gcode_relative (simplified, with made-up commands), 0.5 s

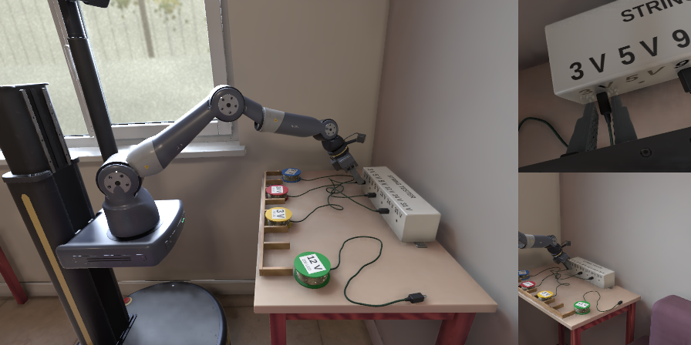R 801 176 55, 57 -1 -82, -2 -100 0, 19. Base. Camera 490 -677 444, -5 92 -38, 100 3 -5

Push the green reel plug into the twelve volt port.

G91 G1 X-2.8 Y-0.6 Z4.5 A0.0 B0.0 C0.0 S31.9
M100 (base) -0.4 -0.1 0.0
